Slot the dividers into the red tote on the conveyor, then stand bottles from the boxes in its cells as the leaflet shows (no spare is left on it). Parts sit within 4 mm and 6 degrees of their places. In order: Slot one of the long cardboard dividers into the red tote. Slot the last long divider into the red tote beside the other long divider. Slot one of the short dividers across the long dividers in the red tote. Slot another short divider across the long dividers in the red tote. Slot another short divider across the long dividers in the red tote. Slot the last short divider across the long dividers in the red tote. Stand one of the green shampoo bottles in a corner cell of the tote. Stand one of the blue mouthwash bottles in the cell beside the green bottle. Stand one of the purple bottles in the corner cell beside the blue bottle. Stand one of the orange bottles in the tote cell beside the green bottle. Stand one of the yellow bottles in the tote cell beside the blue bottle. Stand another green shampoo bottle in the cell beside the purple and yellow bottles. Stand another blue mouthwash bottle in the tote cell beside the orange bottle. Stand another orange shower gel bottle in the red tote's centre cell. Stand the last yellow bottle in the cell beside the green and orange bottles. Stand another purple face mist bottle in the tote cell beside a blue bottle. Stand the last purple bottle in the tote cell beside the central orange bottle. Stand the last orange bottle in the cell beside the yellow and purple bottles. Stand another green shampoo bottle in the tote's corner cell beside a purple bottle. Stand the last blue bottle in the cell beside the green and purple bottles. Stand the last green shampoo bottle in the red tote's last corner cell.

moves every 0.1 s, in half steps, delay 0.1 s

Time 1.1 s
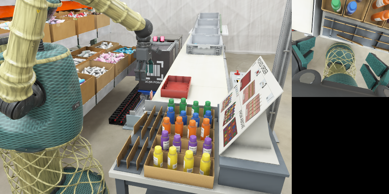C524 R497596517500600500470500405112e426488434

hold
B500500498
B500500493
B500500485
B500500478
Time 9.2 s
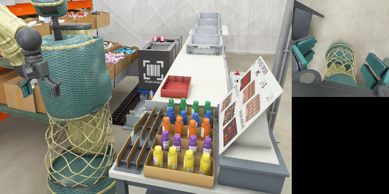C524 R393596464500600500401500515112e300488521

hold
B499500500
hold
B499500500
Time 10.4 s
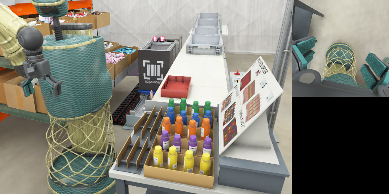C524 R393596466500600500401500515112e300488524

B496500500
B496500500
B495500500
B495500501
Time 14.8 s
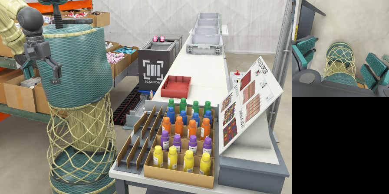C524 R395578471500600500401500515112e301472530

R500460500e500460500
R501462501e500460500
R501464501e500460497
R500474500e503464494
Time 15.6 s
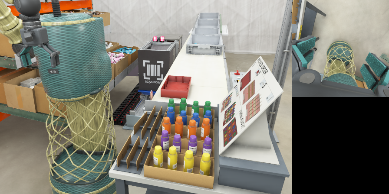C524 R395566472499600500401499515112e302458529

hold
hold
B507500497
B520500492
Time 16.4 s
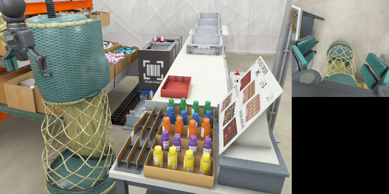C524 R388566457499600500402499518112e297458518

B552499482
B545499484
B533500489
B517500495
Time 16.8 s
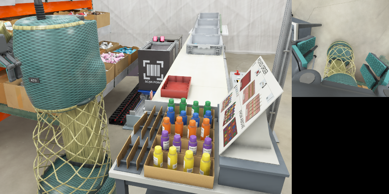C524 R374566433500600501403500524112e288458501

B505500500
B501500506
B500500512
B499500519
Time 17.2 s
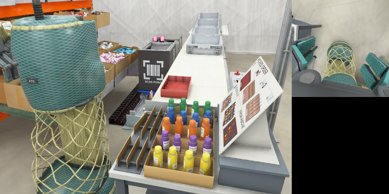C524 R375565432500600500403500523112e287458497

B499500525
B499500531
R503500500 B499500536
B500500542
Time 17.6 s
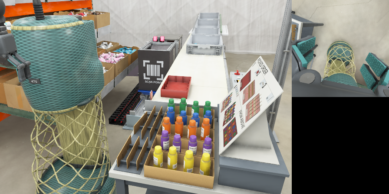C524 R386566433500600500401500516112e292458492

B500500547
B500500552
R501498501 B500500557
B500500561
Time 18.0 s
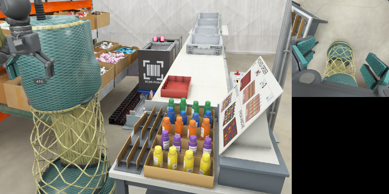C524 R402566436500600500400500503112e303458482

B500500565
R501500501 B500500569
B500500573
R501500501 B500500576
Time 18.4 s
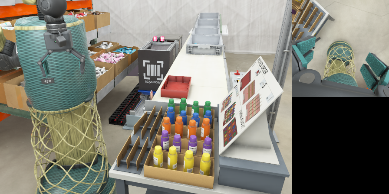C524 R430566446499600500402499481112e321458470

B500500578
B500500581
B500500583
B500500584
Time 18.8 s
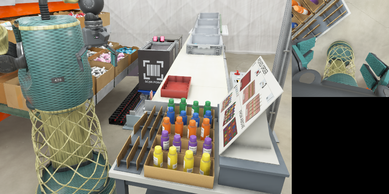C524 R457566464499600500409499458112e345458462

B500500585
B500500585
B500500586
B500500586
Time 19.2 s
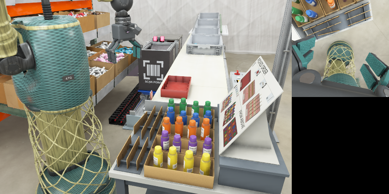C524 R480566490499600500423499436112e372458459

B500500585
B500500583
B500500583
B500500580
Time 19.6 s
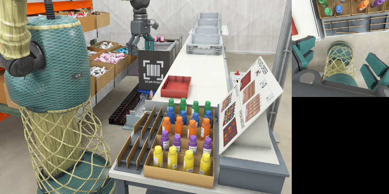C524 R494566517499600500439499421112e399458463

B500500577
B500500575
B500500573
B500500568
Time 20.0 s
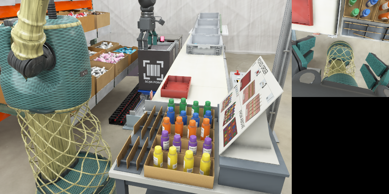C524 R502566551500600499462499407112e422458473

B500500565
B500500560
B500500555
B500500551
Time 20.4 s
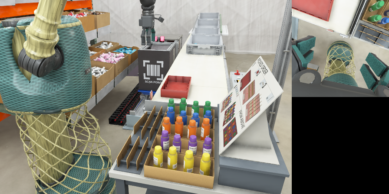C524 R503566577500600499480499402112e439458485

B500500547
B500500541
B500500535
R500500497 B500500529
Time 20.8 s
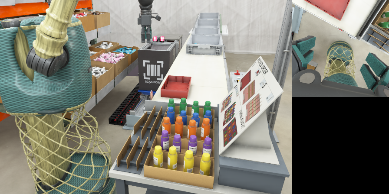C524 R500566595500600499494499400112e450458496

B500500524
B500500518
B500500511
B500500505
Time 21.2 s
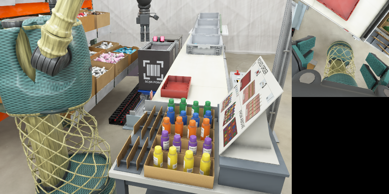C524 R498566603500600499500499400112e455458502

hold
hold
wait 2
R499500499500498500500
R497502494500494503500
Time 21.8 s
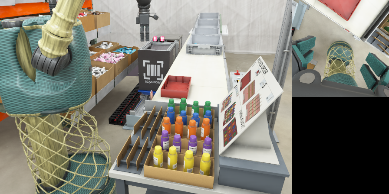C524 R498566603500600499501499400112e455458503

R497504489500490503500e517512477
R496506484500488503500e523518469
R494508480501484504500e527522465
R494508477501480504500e530526459
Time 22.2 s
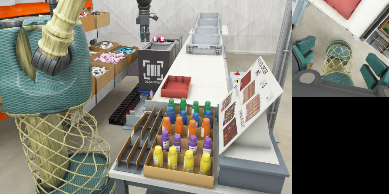C524 R497567601498600499507500400112e459461498

R493508473500478506500e534532452
R494510469501476507500e538540445
R497512463503472506500e539546438
R496514459503470506500e538550433
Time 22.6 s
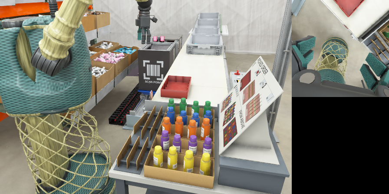C524 R496568595494600500524501403112e466467488

R496514456503470506500e538556431
R498514453504468504500e538562428
R501518448504466504500e537568424
R503520443506468503500e532574422
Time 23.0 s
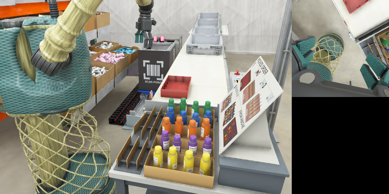C524 R495571586491600501546505411112e474479473

R504520442504468501500e527578419
R507520439504468499500e522582421
R507524436504468499500e517584421
R508526435504470499500e510584422
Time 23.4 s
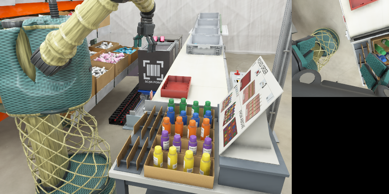C524 R497576573490599503566509426112e480496455

R507526434504472499500e503584424
R508528432503472497500e497584424
R507530431503474494500e490582428
R508530432501476496500e486580432
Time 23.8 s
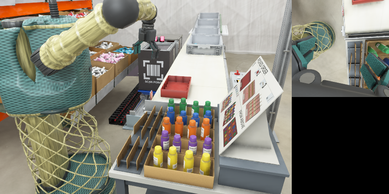C524 R499581558491599504581510443112e481515438

R507528434500478494500e481576436
R505528435500480494500e477570444
R504528436499482496500e473564445
R501526439499484496500e472560452
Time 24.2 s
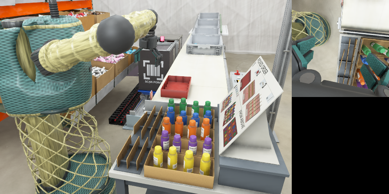C524 R501587545494600504589508456112e477532424

R500524443497486494500e472554458
R500522449496488496500e473546462
R500520455496490496500e476540470
R498516459496492496500e476532473
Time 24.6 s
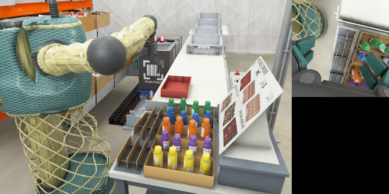C524 R501593531497600503595504468112e471544414

R497514466497494497500e477524477
R498512473499494499500e482524482
R500510480499496499500e486518486
R499506487499498499500e491508494
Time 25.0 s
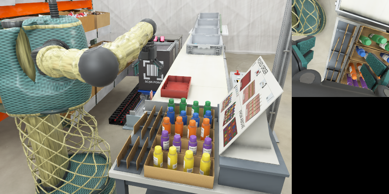C524 R501596523499600501596501473112e466550408

Re496504496
hold
hold
hold
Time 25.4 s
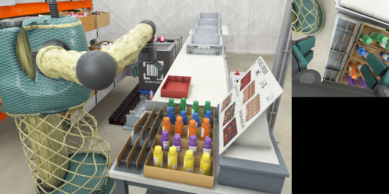C524 R501597521500600501597500474112e465551407

hold
hold
R500498503
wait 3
R500488497
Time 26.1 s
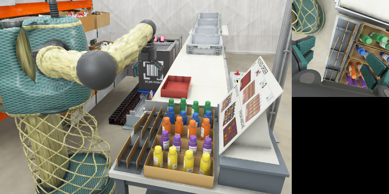C524 R501597521500600501596500474112e465551407

R500480492
R500492477
R500514460
R501540453e460532469
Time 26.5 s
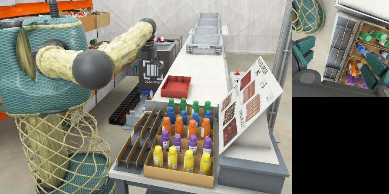C524 R501595518500600501596500474112e463551405

R500562455497500500460
R501584465497498500460
R501594476500498500460e476542482
R500596483500500500460e483544486
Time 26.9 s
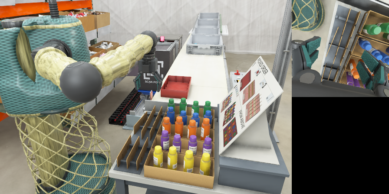C524 R502610509500600500597500475084e455557399

R499592490499500499460e490536490
R499580496499500499461e496528496
R499564499e499528499
R500552500e500524497
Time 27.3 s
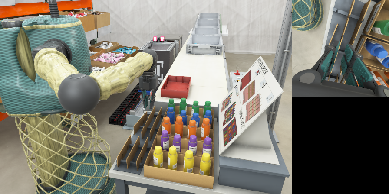C524 R502629507500600499597500475017e453565398

R500540500
R500528500
R499516501
R500508503
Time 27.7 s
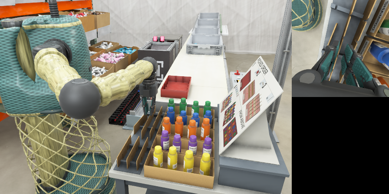C524 R502637507500600499597500475017e453569398

hold
hold
hold
R500510500
R501522501
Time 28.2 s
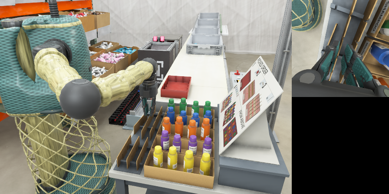C524 R502638507500600500597500475017e453570398

R500534503
R500538503
R500530500
R500518500
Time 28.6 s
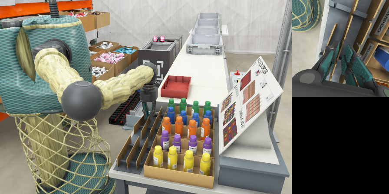C524 R502644507500600499597500475017e454572398

hold
hold
R500500500500502500483
hold
